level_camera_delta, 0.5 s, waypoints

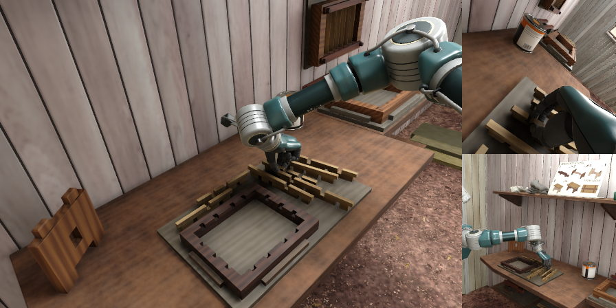R 87 504 683, 4 100 6, 67 -7 74, 5, tips 15 37 124, 24 57 125, 7 57 125, -10 40 61, -21 39 55. Base. Camera 544, -5 55 83, 100 9 0

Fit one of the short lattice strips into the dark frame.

R500437494501501500495t501511497i499494498m499494497r500501496l500501497 B500500500
